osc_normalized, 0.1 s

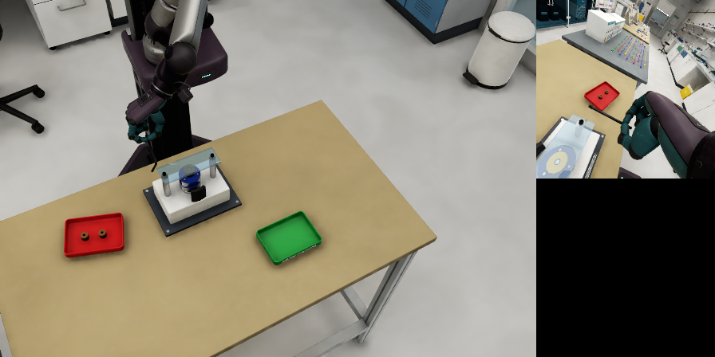R 437 -178 206, 18 -7 -98, 1 -100 7, 0, tips 19 38 107, 19 52 108, 7 45 63, -10 43 56, -22 42 51. Base. Camera 1347 -325 1255, -52 29 -80, 43 90 5

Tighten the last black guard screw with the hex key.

[0.000, 0.000, 0.000, 0.000, 0.000, 0.000, 0.99, 0.000, 0.000, 0.000, 0.000, 0.000, 0.000, 0.000, 0.000, 0.000, 0.000, 0.000, 0.000, 0.000, 0.000, 0.000, 0.000, 0.000, 0.000]
